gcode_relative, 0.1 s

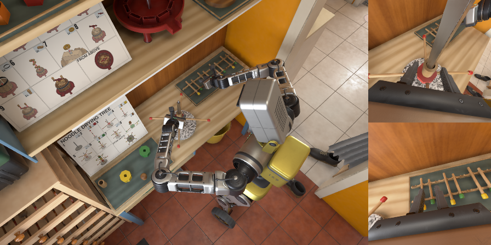R 570 -281 130, 75 -14 -64, -18 -98 0, 26. L 516 21 161, 30 -71 -64, -92 -39 0, 56. Base. Camera 41 527 1471, 29 -33 -90, -78 -62 -2

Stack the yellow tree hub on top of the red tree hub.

T2 G91 G1 X-1.1 Y17.1 Z3.5 A0.0 B0.0 C0.4 S55.7
